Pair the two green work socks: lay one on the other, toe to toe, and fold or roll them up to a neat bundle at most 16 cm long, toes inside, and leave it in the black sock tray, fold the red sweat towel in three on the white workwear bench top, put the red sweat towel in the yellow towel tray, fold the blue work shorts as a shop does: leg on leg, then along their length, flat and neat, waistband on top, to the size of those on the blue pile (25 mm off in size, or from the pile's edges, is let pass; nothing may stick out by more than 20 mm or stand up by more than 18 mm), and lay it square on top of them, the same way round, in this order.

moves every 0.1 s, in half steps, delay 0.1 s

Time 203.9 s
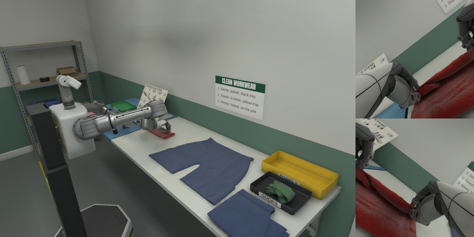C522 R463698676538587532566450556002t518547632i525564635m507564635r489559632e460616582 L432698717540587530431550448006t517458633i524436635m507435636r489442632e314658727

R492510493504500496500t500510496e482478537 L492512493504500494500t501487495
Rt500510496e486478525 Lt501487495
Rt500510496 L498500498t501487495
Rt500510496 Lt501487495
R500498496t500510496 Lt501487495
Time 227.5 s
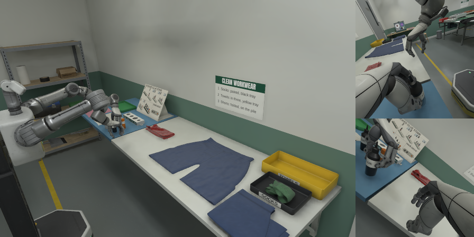C522 R371687651504600503576495564043t514521634i525580635m506580635r489581631e379591566 L352689703474594477434500575032t515472634i525424636m506424635r489429631e277609705

L498504498t498487497e504526502
L498504498t498487497e502526502
L498506496t498487497e504524500
L498504498t498487497e502522500
L498504498t498487497e504524500
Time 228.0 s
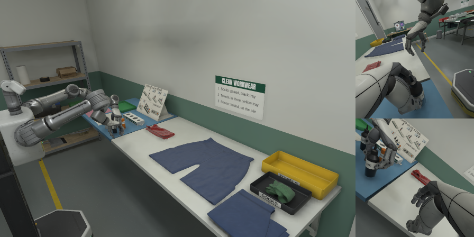C522 R371687651504600503576495564043t514521634i525580635m506580635r489581631e379591566 L352691703474594477434500575032t515472634i525424636m507424635r489429631e276613706

L498504498t498487497e502524500
L498504496t498487497e504524500
L498504498t498487497e500522500
L498504498t498487497e504520498
L498506498t498487497e504524498
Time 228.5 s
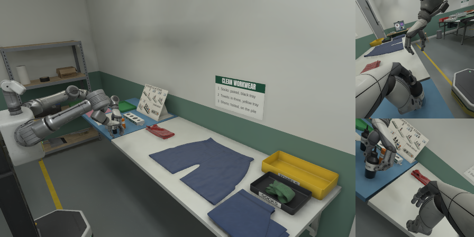C522 R371687651504600503576495564043t514521634i525580635m506580635r489581631e379591566 L352693704474594477434500575032t515472634i525424636m507424635r489429631e275616707

L498504496t498487497e502526500
L496506498t498487497
L498496498t498487497e506504494
L498496498t498488497
Lt498487497
